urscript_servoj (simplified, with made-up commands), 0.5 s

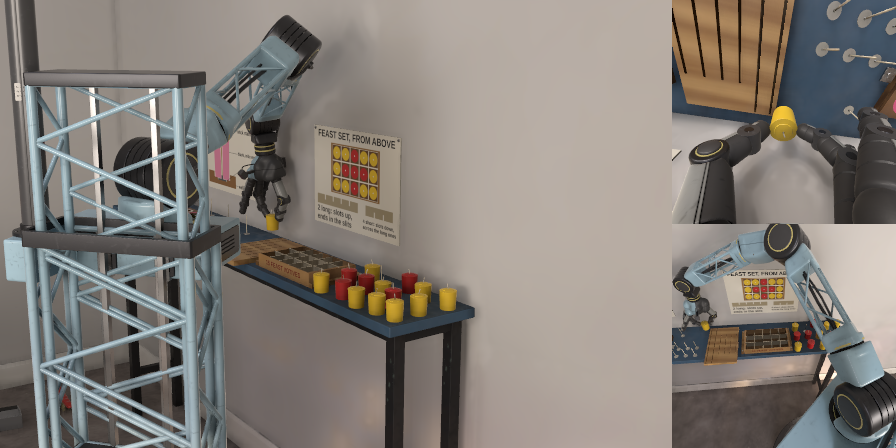R joints 21 59 46 80 -53 56 -19, 882 60 90, 12 -5 -99, 54 84 2, 34, tips 0 -30 175, 30 103 173, 0 27 177, -30 96 176. Torso joints 495. Camera -1497 -779 609, 94 26 -22, 26 -97 0
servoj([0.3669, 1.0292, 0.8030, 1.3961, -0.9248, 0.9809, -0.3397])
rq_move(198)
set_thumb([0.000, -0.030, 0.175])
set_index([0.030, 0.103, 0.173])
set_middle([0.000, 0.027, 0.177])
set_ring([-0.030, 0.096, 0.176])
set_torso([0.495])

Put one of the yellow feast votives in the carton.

servoj([0.5650, 0.8838, 0.8349, 1.7065, -0.9420, 0.8629, -0.3110])
rq_move(223)
set_thumb([0.000, -0.024, 0.174])
set_index([0.030, 0.097, 0.175])
set_middle([0.000, 0.016, 0.174])
set_ring([-0.030, 0.095, 0.176])
